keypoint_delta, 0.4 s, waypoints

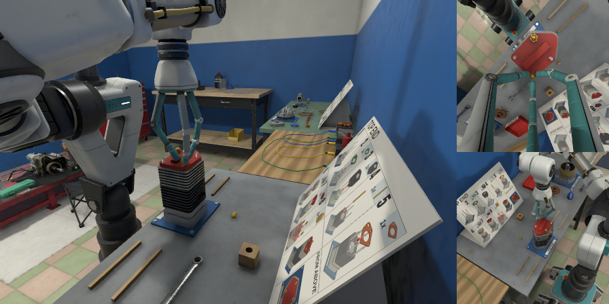R -106 196 485, 0 100 0, 99 0 -13, 17, tips 0 -15 200, 13 7 199, -13 7 200. Camera 392, -1 36 93, 100 2 0

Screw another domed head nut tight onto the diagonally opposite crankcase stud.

R499510500509500471490500531t500500500i500500500m501500500
